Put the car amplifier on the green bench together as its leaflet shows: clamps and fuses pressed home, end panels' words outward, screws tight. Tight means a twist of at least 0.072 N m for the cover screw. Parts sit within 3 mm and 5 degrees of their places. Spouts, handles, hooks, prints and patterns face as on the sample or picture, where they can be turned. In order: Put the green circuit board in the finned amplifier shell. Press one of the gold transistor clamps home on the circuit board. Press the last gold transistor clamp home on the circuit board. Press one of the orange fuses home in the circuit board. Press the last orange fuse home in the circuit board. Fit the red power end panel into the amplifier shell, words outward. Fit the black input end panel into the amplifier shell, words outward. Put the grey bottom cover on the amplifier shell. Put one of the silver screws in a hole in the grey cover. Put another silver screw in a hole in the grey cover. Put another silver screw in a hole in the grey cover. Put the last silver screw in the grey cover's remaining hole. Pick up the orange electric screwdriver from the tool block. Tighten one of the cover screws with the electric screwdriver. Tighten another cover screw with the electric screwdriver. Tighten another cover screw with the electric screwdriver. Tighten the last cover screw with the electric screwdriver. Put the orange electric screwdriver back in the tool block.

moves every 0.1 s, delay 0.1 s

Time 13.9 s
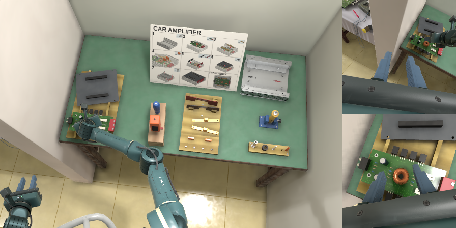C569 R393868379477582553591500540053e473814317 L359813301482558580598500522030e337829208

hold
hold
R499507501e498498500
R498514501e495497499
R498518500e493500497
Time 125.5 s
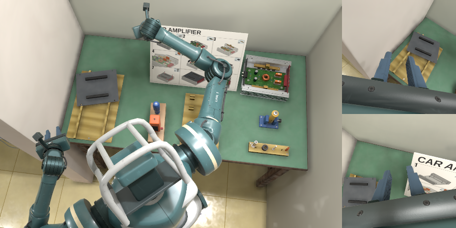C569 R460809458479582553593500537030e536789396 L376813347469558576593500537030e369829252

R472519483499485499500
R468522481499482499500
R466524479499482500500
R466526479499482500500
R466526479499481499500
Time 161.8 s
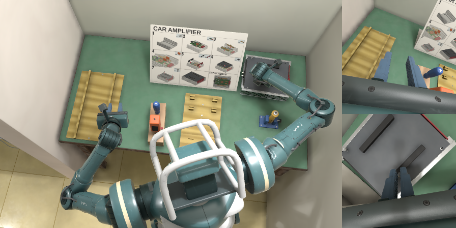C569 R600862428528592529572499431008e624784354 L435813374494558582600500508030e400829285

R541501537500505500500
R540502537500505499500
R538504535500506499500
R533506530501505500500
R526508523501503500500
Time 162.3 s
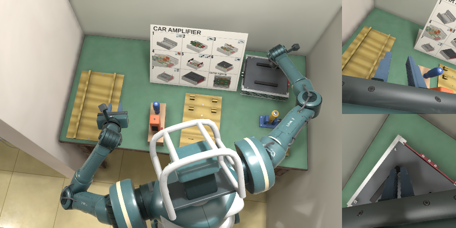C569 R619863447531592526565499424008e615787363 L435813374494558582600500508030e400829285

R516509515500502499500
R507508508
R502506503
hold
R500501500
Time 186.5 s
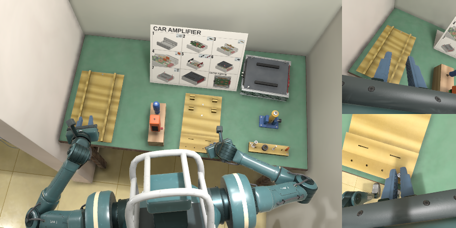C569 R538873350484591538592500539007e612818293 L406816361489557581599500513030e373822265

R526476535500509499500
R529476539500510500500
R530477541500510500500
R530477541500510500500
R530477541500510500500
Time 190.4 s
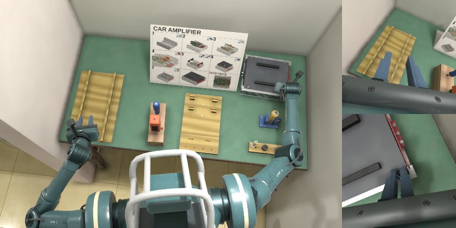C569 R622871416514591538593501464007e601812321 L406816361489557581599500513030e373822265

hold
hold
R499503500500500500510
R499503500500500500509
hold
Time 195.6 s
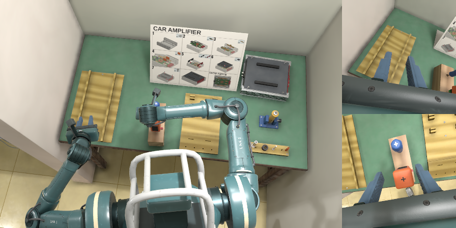C569 R473826369502593537600500496062e547782354 L406816361489557581599500513030e373822265

R502524499
R501523498
R501521499
R500520499
R500519500
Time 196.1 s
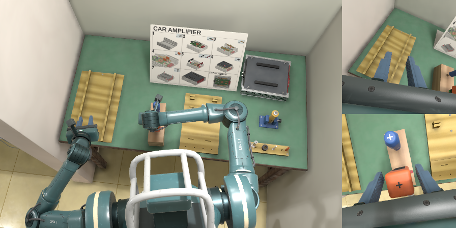C569 R474839368501593537600500496062e549788353 L406816361489557581599500513030e373822265

R500517500
R500513500
R500510500
R500506500
hold
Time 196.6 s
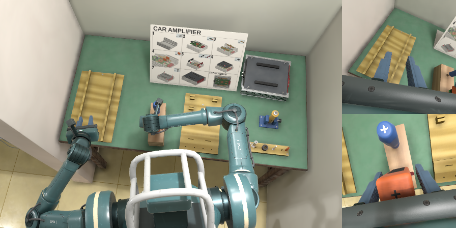C569 R474847368501593537600501495062e549792352 L406816361489557581599500513030e373822265

hold
R500500500
hold
R500500500500500500460
R500500500500500500460
R500500500500500500460
R500500500500500500460
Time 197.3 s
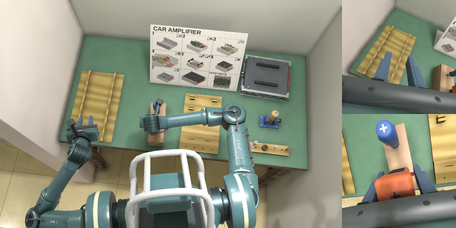C569 R474848368501593537600501495050e549793352 L406816361489557581599500513030e373822265

R500500500500500500460
R500500500500500500490
R500499500500500500490
R500497500500500500490
R500492500
R500484500
R500479500
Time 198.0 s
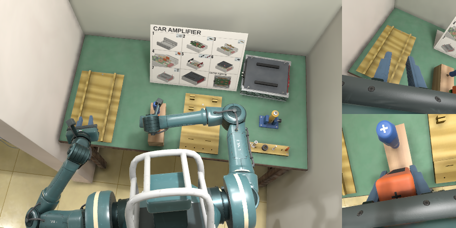C569 R474847368501593537600501495042e549792352 L406816361489557581599500513030e373822265

R500473500
R500469500
R502469500
R505472502
R512475506
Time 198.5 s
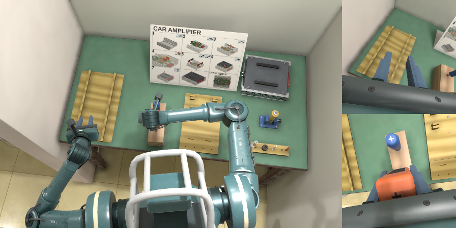C569 R474833368501593537600501496042e549786353 L406816361489557581599500513030e373822265

R521479510
R531485514
R540490518500501499500
R546493521
R549495522
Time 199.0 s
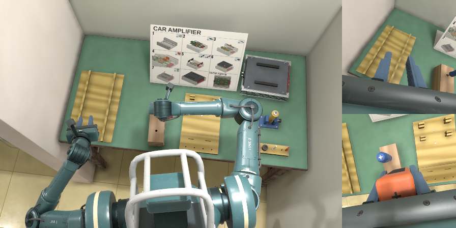C569 R485824373501593537600501496042e562781353 L406816361489557581599500513030e373822265

R550496522500501500500
R550497523
R549498523500501499500
R550499523500501499500
R550499522
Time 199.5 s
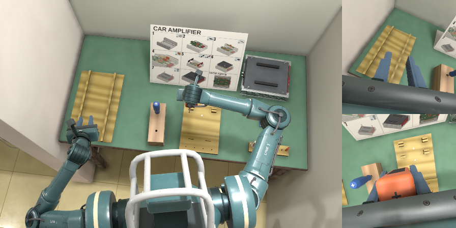C569 R514822387502593537600500494042e584781345 L406816361489557581599500513030e373822265

R550500522500501500500
R549501522
R549502522500501500500
R549503522e519497484
R549504522500501500500 Le500500500
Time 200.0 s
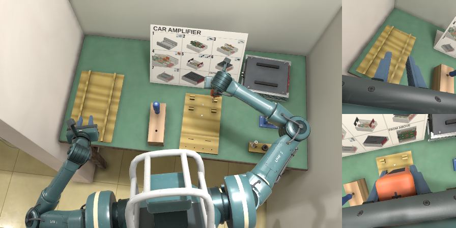C569 R540823400503593537600500492042e599781335 L406816361489557581599500513030e373822265

R549504522501502499500
R549505521
R547507520500501500500
R546507521
R539507518
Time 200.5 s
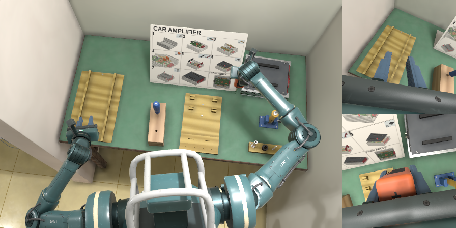C569 R566826413504593537600500490042e605781329 L406816361489557581599500513030e373822265

R532506514
R521505508500501499500
R511503504
R504501502
hold
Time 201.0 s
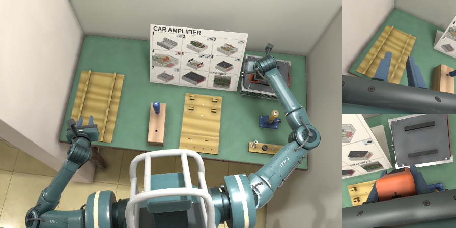C569 R581830420504593537599500489042e605782329 L406816361489557581599500513030e373822265

hold
hold
hold
R500500503
R501502507500500501500
R501504510
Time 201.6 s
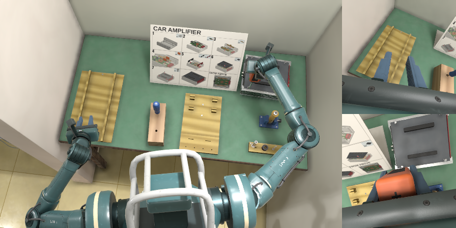C569 R582830421504593537599500489042e605782330 L406816361489557581599500513030e373822265

R501505511500499501500
R501506507
R501506503500500500500
R501506500
R500506500
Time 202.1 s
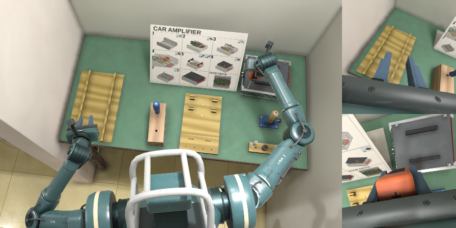C569 R582834425503593537599501490042e602784333 L406816361489557581599500513030e373822265

R499506500
R499508501
hold
hold
hold
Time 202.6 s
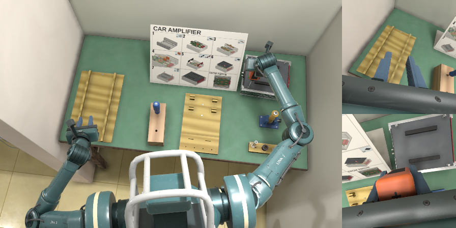C569 R582834425504593537599500490042e601784333 L406816361489557581599500513030e373822265

R500508500
hold
hold
R499508500
hold
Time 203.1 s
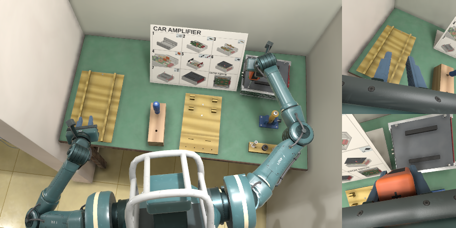C569 R582835425503593537599500490042e601784333 L406816361489557581599500513030e373822265

hold
R500508500
hold
hold
R499508501
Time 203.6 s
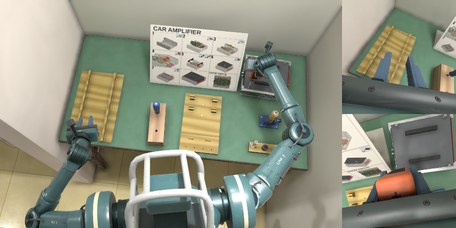C569 R582835425503593537599500490042e601784333 L406816361489557581599500513030e373822265

hold
R499508500
hold
R500508500
hold
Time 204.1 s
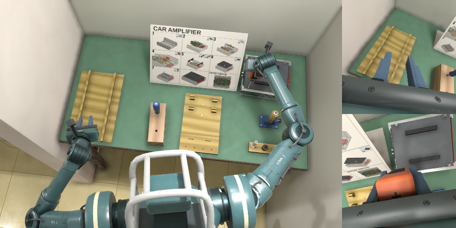C569 R582835425504593537599500490042e601784333 L406816361489557581599500513030e373822265

hold
hold
hold
hold
hold
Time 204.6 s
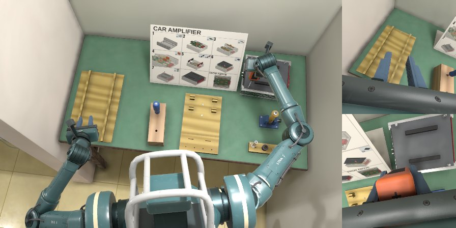C569 R582835425503593537599500490042e601784333 L406816361489557581599500513030e373822265

R499508500
hold
hold
R500509500
hold
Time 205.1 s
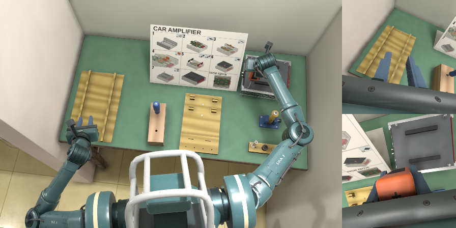C569 R582835425504593537599500490042e601784333 L406816361489557581599500513030e373822265

hold
hold
hold
hold
hold
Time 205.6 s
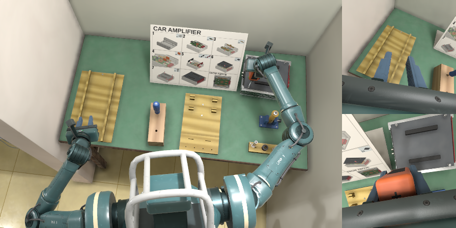C569 R582835425503593537599500490042e601784333 L406816361489557581599500513030e373822265

hold
hold
hold
hold
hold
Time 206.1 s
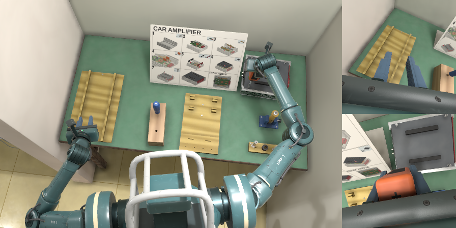C569 R582836425503593537600501491042e601784333 L406816361489557581599500513030e373822265

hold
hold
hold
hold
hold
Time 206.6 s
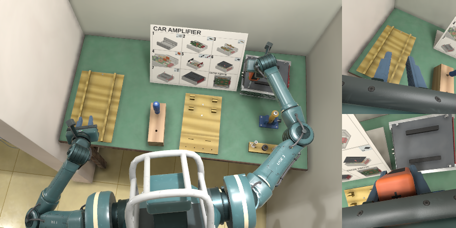C569 R582836425503593537600501492042e602785333 L406816361489557581599500513030e373822265

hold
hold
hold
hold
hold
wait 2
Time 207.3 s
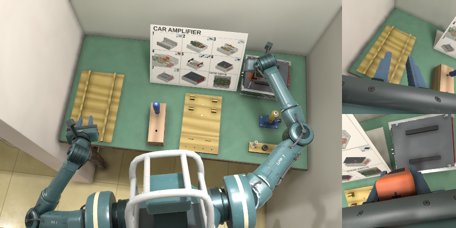C569 R582836425503593537600501491042e601784333 L406816361489557581599500513030e373822265

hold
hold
R499506500500500501500
R499504500500497501500
R499502500500495501500
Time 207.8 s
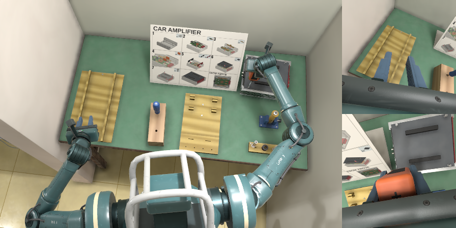C569 R582836425503593537600501490042e601784333 L406816361489557581599500513030e373822265

R499500499500495501500
R499497499500497501500
R499494499
R499492500499499500500
R499492500
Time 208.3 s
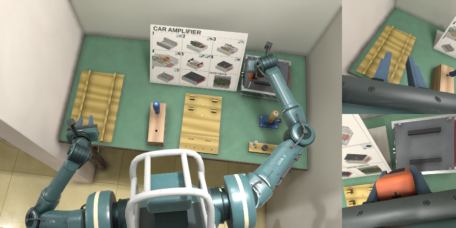C569 R582835425500593537600501497042e602784332 L406816361489557581599500513030e373822265

R500495500500500500500
hold
hold
hold
R501497499
R504495498
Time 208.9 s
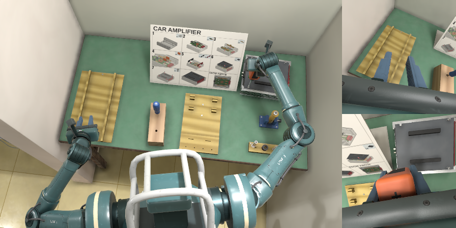C569 R582833425500593537600501497042e602784332 L406816361489557581599500513030e373822265

R510492496
R517491494500501500500
R527490491500502499500
R534490488500502499500
R541491486500502500500
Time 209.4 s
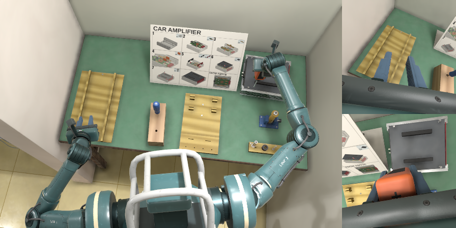C569 R589830423501593537600500496042e605782329 L406816361489557581599500513030e373822265

R545494485500503500500
R546498484500503499500
R542501485500503499500
R535502488500502500500
R527503491500502500500
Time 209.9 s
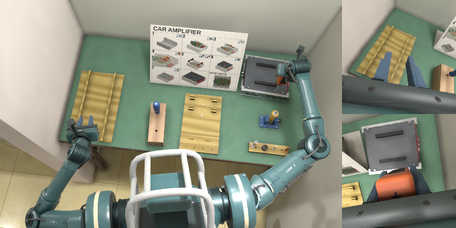C569 R613828416503593537600500491042e613781320 L406816361489557581599500513030e373822265

R518503494
R510502496
R503501498
hold
hold
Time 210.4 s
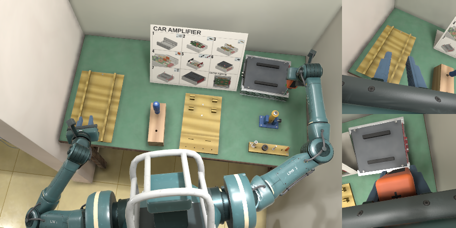C569 R621830413504593537599500489042e614782317 L406816361489557581599500513030e373822265

hold
R501500503
R502502507500500501500
R502504511
R502506512
R501506508
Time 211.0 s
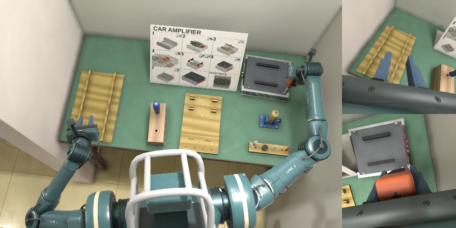C569 R622831415503593537599501490042e612782321 L406816361489557581599500513030e373822265

R500506503500500500500
R500506501
R500506500
R499507500
R500509501
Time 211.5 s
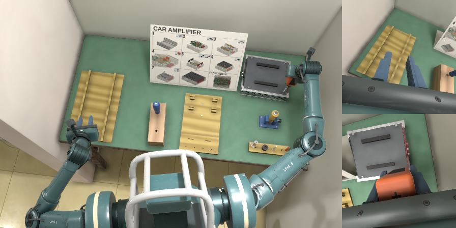C569 R623834418503593537599501489042e610784324 L406816361489557581599500513030e373822265

hold
hold
hold
hold
hold
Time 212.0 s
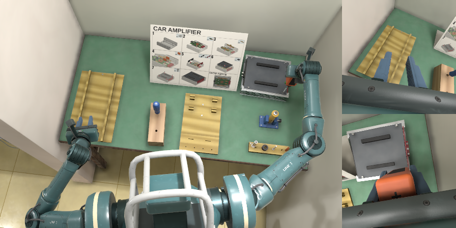C569 R622835419503593537599501489042e610784324 L406816361489557581599500513030e373822265

R500509500
hold
hold
R500509501
hold
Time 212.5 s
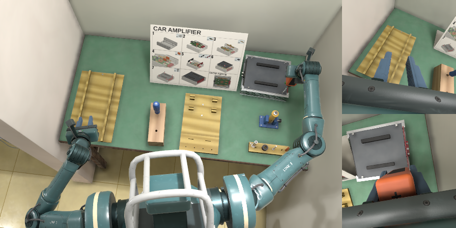C569 R622835418503593537599501489042e610784324 L406816361489557581599500513030e373822265

hold
hold
hold
hold
hold
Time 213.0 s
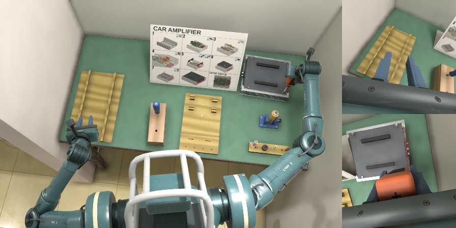C569 R622835419503593537599501490042e609784324 L406816361489557581599500513030e373822265

hold
R500508500
hold
hold
hold
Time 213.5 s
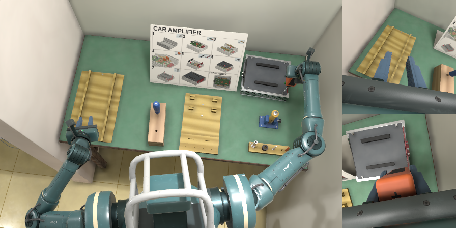C569 R622835419503593537599501490042e610784324 L406816361489557581599500513030e373822265

hold
hold
hold
R500508501
hold
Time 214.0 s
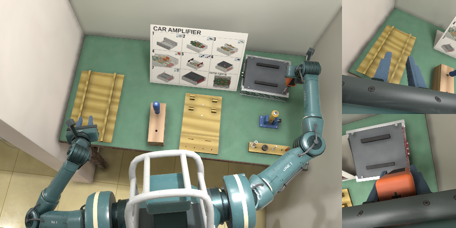C569 R622835419503593537599501490042e610784324 L406816361489557581599500513030e373822265

hold
R500508500
hold
R500508500
hold
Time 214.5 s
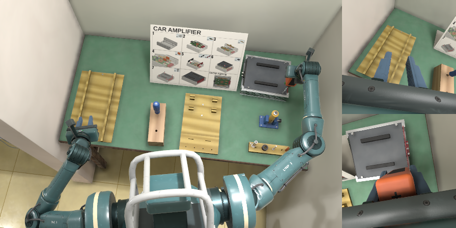C569 R622836419503593537599501490042e610784324 L406816361489557581599500513030e373822265

hold
hold
hold
hold
hold
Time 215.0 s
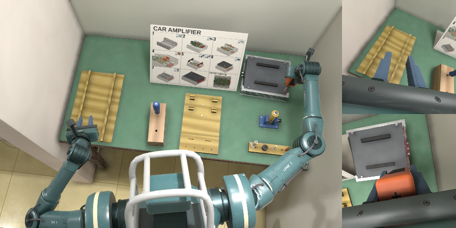C569 R622836419503593537600501490042e610784324 L406816361489557581599500513030e373822265

hold
hold
hold
hold
hold
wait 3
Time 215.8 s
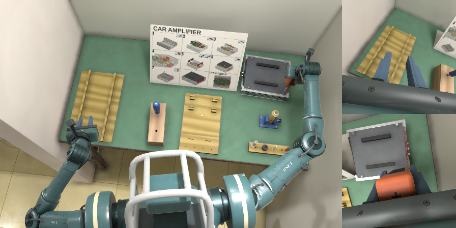C569 R622836418503593537600501491042e610784324 L406816361489557581599500513030e373822265

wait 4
R500506501500500501500
R500505500500498501500
R499503500500496501500
R499500499500495500500
R499497499
R499494499500498501500
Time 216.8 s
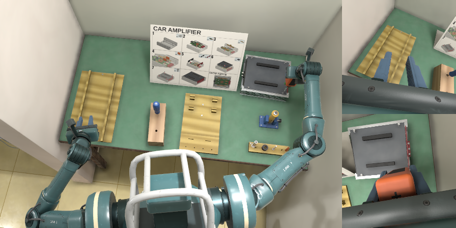C569 R622836419501593537600501496042e610784323 L406816361489557581599500513030e373822265

R499492500
R500492500
R500495500
hold
hold
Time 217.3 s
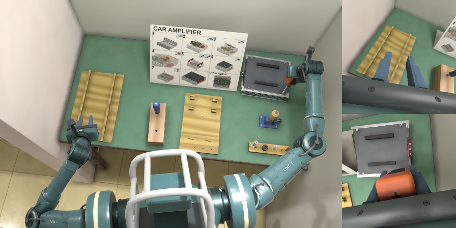C569 R622834418499593537600502498042e610783323 L406816361489557581599500513030e373822265

R500493500500500499500
R500488500
R499484499
R500484499
R500489500500500499500
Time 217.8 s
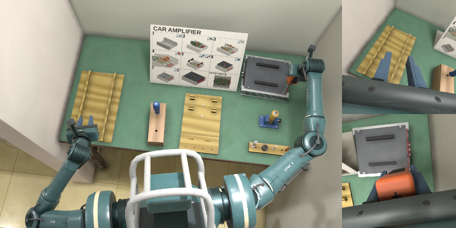C569 R622830418500593537600501498042e610782323 L406816361489557581599500513030e373822265

hold
hold
hold
B501499501
B503495506
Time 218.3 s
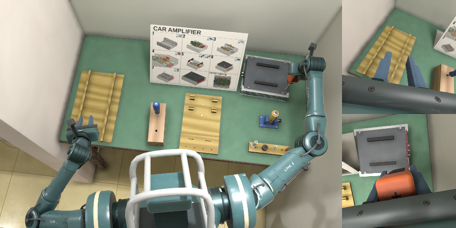C569 R622827418501593537600500498042e610781324 L406816361489557581599500513030e373822265

B507489516
B512481527
B517474535
B521470541
B522469543
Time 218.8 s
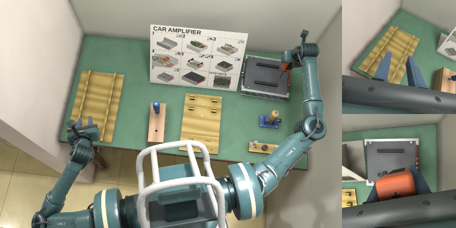C569 R616827436498593537600500507042e612781338 L406816360482557580598500522030e379822262

B520471542
B517474537
B514479529
B509487518
B504495508
